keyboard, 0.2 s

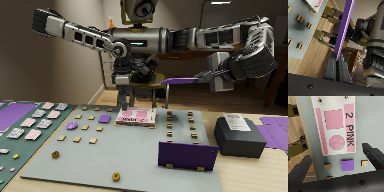R -82 345 581, 0 100 0, -1 0 -100, 110. L 187 240 539, -39 53 75, -8 -83 55, 3. Base. Camera 445, -1 49 87, 100 2 0

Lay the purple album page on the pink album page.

R> r42 w2 q8 L> a9 f1 w5 i7 q3 j2 x3
